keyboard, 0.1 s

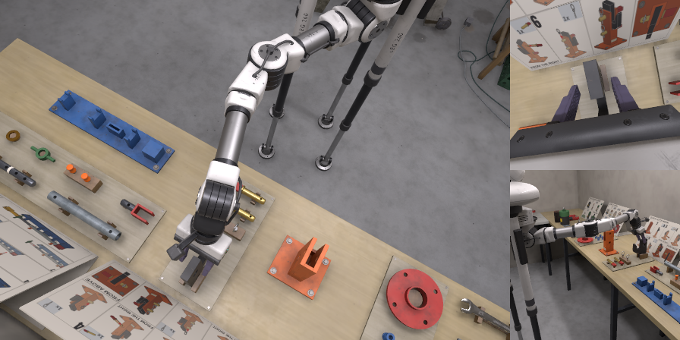R -70 834 128, -22 90 -37, -87 0 50, 52. Base. Camera 987, 7 91 40, 100 -8 0

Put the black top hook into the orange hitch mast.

> w1 x40
